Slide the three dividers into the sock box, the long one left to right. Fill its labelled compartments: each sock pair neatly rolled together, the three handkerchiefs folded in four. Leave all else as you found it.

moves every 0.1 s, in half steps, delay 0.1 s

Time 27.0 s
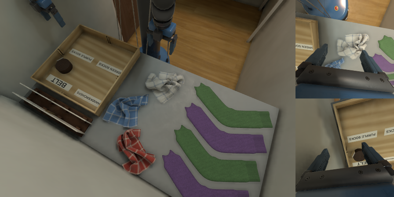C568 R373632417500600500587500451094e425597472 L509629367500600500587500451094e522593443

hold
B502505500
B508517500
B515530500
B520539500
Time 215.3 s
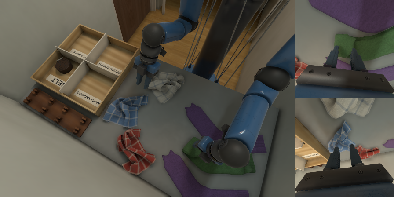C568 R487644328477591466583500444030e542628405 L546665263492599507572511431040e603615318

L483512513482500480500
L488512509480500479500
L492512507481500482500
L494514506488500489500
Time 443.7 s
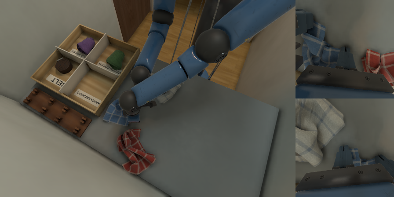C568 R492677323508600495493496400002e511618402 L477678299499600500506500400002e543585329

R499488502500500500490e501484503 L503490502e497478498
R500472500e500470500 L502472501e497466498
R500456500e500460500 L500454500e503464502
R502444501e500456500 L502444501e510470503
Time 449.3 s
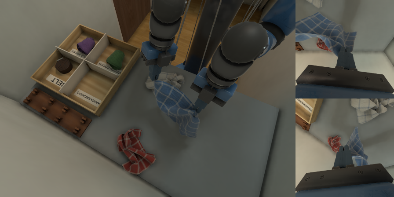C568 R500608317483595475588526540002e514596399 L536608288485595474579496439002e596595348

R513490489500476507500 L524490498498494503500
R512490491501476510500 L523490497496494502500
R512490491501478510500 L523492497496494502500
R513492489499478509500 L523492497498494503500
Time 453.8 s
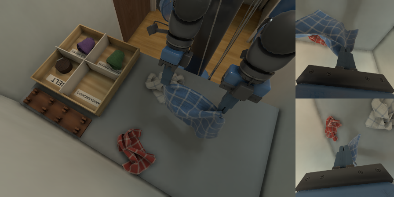C568 R509604310481592466546539580002e516595396 L551604286481592466587500450002e605596355

hold
hold
R504506505 L507504504
R511510509 L515510506
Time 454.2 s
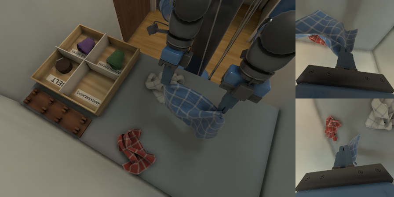C568 R510605310481592466546539580002e516595396 L551605286481592466587500450002e606596355

R515512511 L518514508
R514512512 L520512509
R512512511 L520512509
R513512510 L518512508
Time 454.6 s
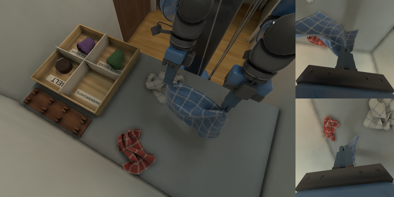C568 R513608312480592466546539580002e516596400 L555608288481592466587500450002e610596360

R513514510 L517512507
R512514511 L518514506
R512512511 L519514507
R513512510 L518512508
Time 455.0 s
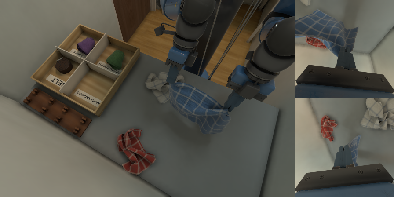C568 R515611315481592466546539580002e516596403 L559611289481592466587500450002e613596364

R513512510 L517512510
R511512509 L517512507
R506506506 L510506503
R501502503
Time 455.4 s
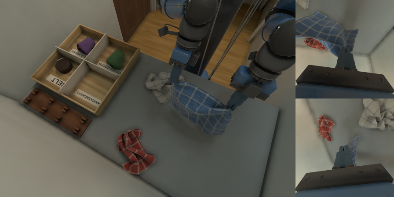C568 R518613316480592466546539580002e516596406 L563613291481592466587500450002e616596368

L500500500
hold
hold
hold
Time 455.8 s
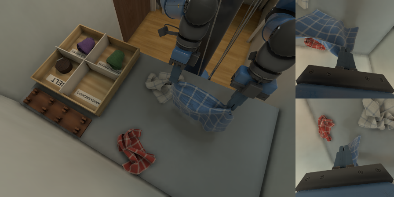C568 R518613316481592466546539580002e516596406 L563613291481592466587500450002e616596368

hold
hold
hold
hold
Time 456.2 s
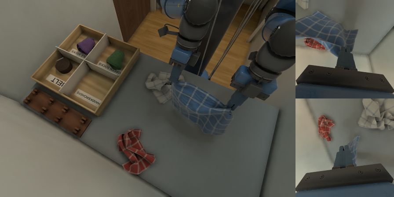C568 R518613316481592466546539580002e516596406 L563613291481592466587500450002e616596368

hold
hold
hold
hold
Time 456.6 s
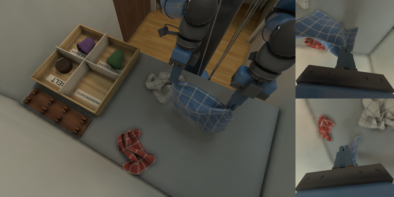C568 R518613316481592466546539580002e516596406 L563613291481592466587500450002e616596368

hold
hold
hold
hold
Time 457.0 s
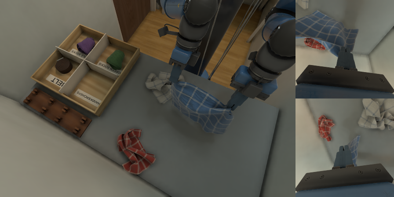C568 R518613316481592466546539580002e516596406 L563613291481592466587500450002e616596368

hold
hold
hold
hold
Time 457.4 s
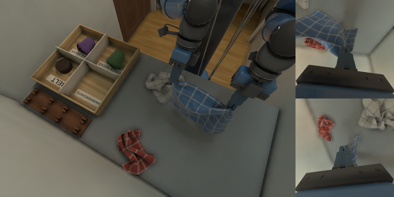C568 R518613316481592466546539580002e516596406 L563613291481592466587500450002e616596368

hold
R497504494503500499500 L498508492503498499500
R494508487505500499500 L495516485505498499500
R491510483506500497500 L492518482506500497500
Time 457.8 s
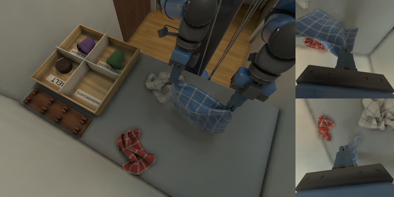C568 R517614315481593468546537581002e516596404 L562615290482593468587500451002e614596367

R489512482505500496500 L492520482507500495500
R489512482505500496500 L492520482507500495500
R491512483505498499500 L492520482506500497500
R489512482505498499500 L492518482506500497500
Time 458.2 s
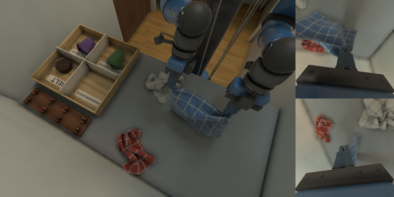C568 R515617311484595472546533582002e516596399 L560619285485595473587500451002e610596361

R489514482504500498500 L489520482506500497500
R490516481505500496500 L488522481507500495500
R489518480506500497500 L489522480507500495500
R487520479506500497500 L489522480509500496500
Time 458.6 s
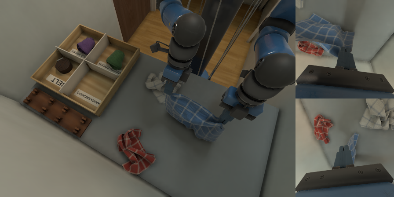C568 R512620307486596476547528584002e516595395 L558624281488597478587500451002e606596355

R487520479505500496500 L488522477509500496500
R489520480505500496500 L488522477507500495500
R488520477505500499500 L487522479506500497500
R488522477506500497500 L487522479506500497500
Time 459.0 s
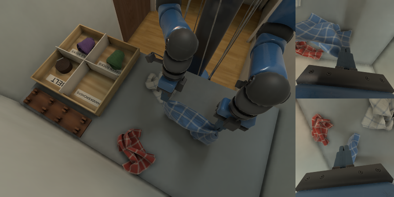C568 R509625302488597480548523585002e515594389 L555629276491598485587500451002e602596349

R488522477505500496500 L488522477507500495500
R487522479504500498500 L488524477506500497500
R485522478504500498500 L487524479504498498500
R485522478504500498500 L487522479504498498500
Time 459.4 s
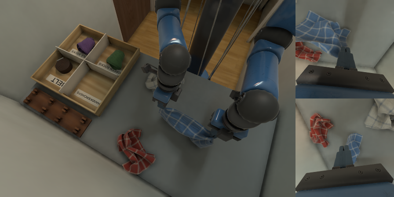C568 R506630297491598484548519586002e514592384 L552635271494599490587500451002e598594343

R486522476504500498500 L487522479506500497500
R488522477504500498500 L488522477506500497500
R486522476503500499500 L488522477504500498500
R486524476503500499500 L487522479504500498500
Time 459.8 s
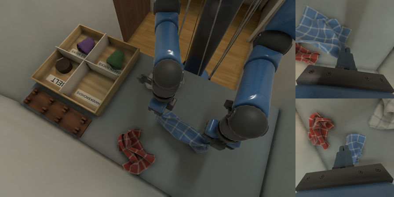C568 R503636291492599487549515586002e513590378 L549640266496600494587500451002e594592336

R486522476504500498500 L487522479504500498500
R486522476504500498500 L487522479504500498500
R486524476504500498500 L488522477506500497500
R486524476504500498500 L486522476506500497500
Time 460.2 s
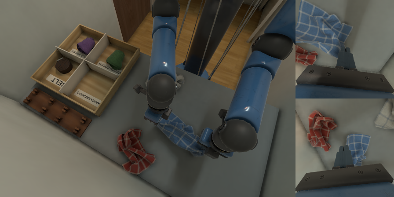C568 R500641286494599490549512586002e511587371 L547645261499600498587500451002e590590329

R486522476 L487520479504500498500
R492514486501500498500 L493512489
hold
R501498503
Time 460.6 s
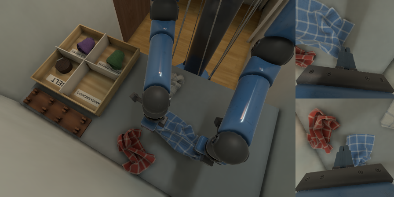C568 R498645282495600492549510587002e510585367 L545648258500600500587500451002e588588326

hold
L500498500
hold
hold
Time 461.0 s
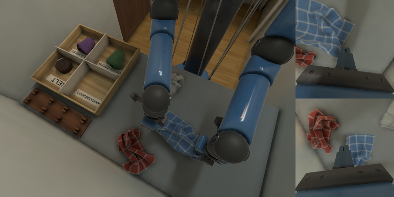C568 R498644283495600491549510587002e510585367 L545648258500600500587500451002e588588326

L499498497
hold
hold
hold
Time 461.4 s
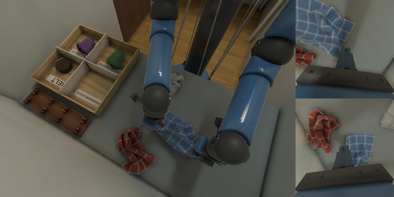C568 R498644283495600491549510587002e510585367 L545648257500600500587500451002e587587325

hold
R506502506503502499500 L505502507500502500500
R511506513 L512502516
R513508517504502498500 L513504517500504500500
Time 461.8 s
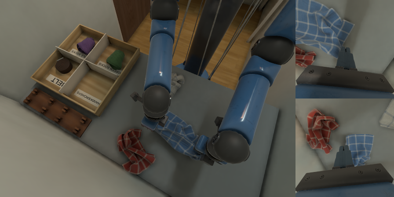C568 R500645284496600493550509586002e510585368 L546648259500600500587500450002e589588327

R513508517504504498500 L513504517
R513510514504504498500 L515506518500504500500
R512512516504504498500 L513508517500504500500
R513514517504504498500 L513510517502504501500
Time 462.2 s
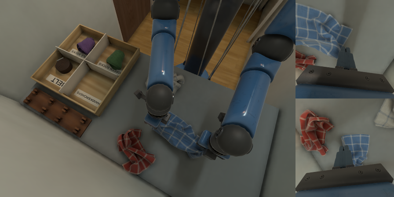C568 R502647288497600495552505585002e511586370 L549650263500600500585500448002e591590331

R513516517504504498500 L513510517500504500500
R515516518504502498500 L515514518
R515518518504502498500 L515516518500502500500
R515522518504502498500 L517520519
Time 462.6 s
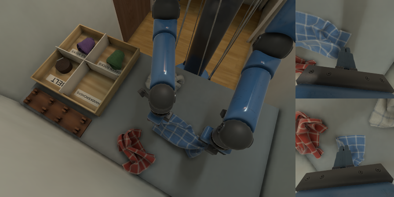C568 R506651291499600498554502584002e512587372 L552653267500600500584500446002e594592335

R516526521504502498500 L517524519500502500500
R516526521504502498500 L515526518
R514526520504502498500 L513526517500502500500
R513526517504502498500 L513526517500504500500
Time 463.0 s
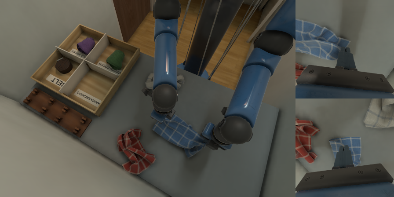C568 R509657296501600501556499583002e513588374 L555658271500600500583500444002e596593339

R512526516504502498500 L512526516
R511524513503502499500 L511524513
R509524512503502499500 L509524512
R509524512 L509524512500502500500
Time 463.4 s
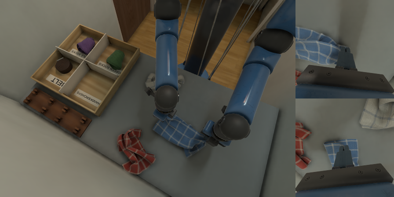C568 R511663299502600504557496582002e513589375 L558664274500600500582500443002e598594342

R507524511 L508522509
R507522511503500499500 L508522509
R507520508 L508522509
R507522508501502498500 L507522508
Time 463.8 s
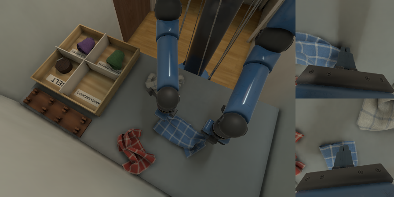C568 R513668301502600505557494582002e514589375 L559669276500600500582500443002e599595343

R505522507 L505520507500502500500
R505522507 L503520506
R504520505503500499500 L504520505
R502510504 L503512502
